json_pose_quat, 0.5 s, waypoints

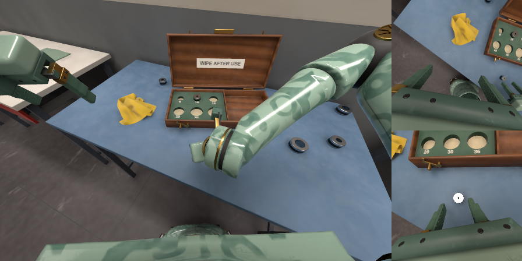R 384 -42 65, 51 10 -85, 19 -98 0, 52. L 408 281 262, 34 0 -94, 0 -100 0, 110. Base. Camera 170 -2 444, 60 -2 -80, -4 -100 0
{"right": {"position": [0.384, -0.042, 0.065], "rotation": [0.025, -0.958, -0.094, -0.271], "gripper": 0.052}, "left": {"position": [0.408, 0.281, 0.262], "rotation": [0.002, 0.985, 0.000, 0.172], "gripper": 0.110}, "base": [0.000, 0.000, 0.000]}

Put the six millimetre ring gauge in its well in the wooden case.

{"right": {"position": [0.404, -0.043, 0.029], "gripper": 0.044}, "left": {"position": [0.408, 0.280, 0.262]}}
